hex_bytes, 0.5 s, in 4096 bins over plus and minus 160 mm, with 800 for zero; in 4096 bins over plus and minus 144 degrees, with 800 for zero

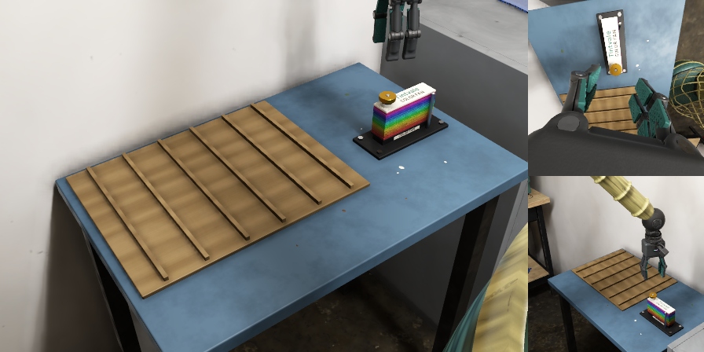R 213 497 962, 0 100 -1, 17 -1 -99, 60. Base. Camera 1500, -2 64 77, 100 3 0

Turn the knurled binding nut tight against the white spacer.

7FE7FF7E280080080077D800800800
